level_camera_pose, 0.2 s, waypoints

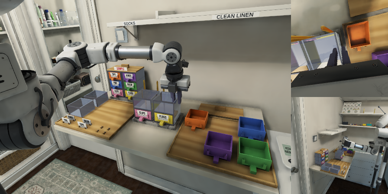R 112 334 669, 11 97 23, 90 1 -44, 14. Base. Camera 456, -3 42 91, 100 8 0
R528583417511597523590501456014 B500500500

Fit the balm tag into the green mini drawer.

R528580417
